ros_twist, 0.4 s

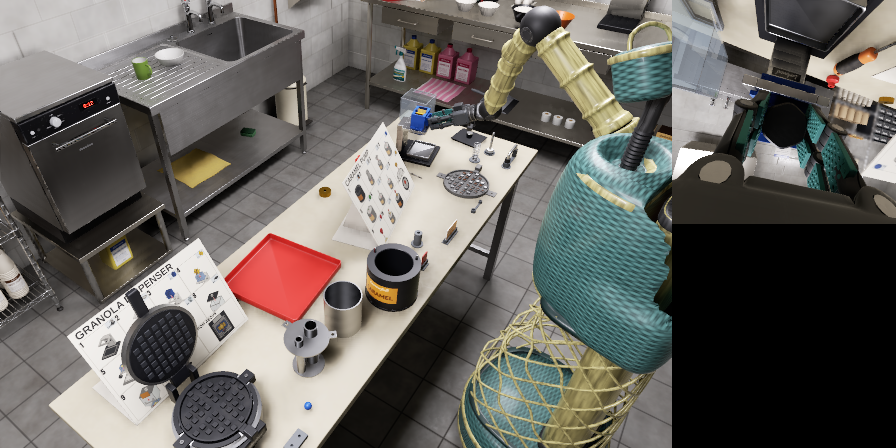R 874 -271 1004, 83 38 -42, -41 91 1, 43. Base. Camera -279 1267 2077, 57 -49 -66, -66 -75 -1

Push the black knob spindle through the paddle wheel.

twist: {linear: {x: 0.000, y: 0.001, z: -0.001}, angular: {x: 0.00, y: 0.00, z: 0.00}}
gripper: {position: 0.033}
cmd_vel: {linear: {x: 0.000, y: 0.000}, angular: {z: 0.000}}
